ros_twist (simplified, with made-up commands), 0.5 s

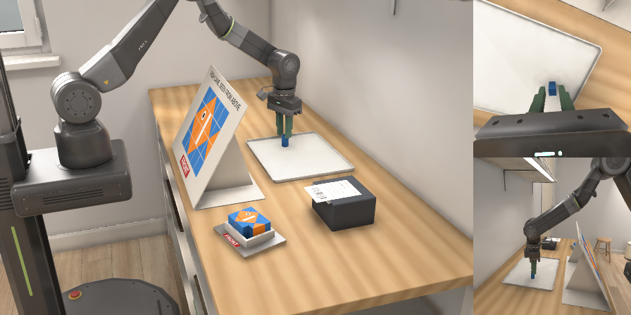R 668 41 54, 1 0 -100, -40 92 0, 26. Base. Camera 163 -1298 650, 23 87 -43, 96 -27 -3

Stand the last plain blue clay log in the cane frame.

twist: {linear: {x: 0.000, y: 0.000, z: -0.001}, angular: {x: 0.00, y: 0.00, z: 0.00}}
gripper: {position: 0.012}
cmd_vel: {linear: {x: 0.000, y: 0.000}, angular: {z: 0.000}}
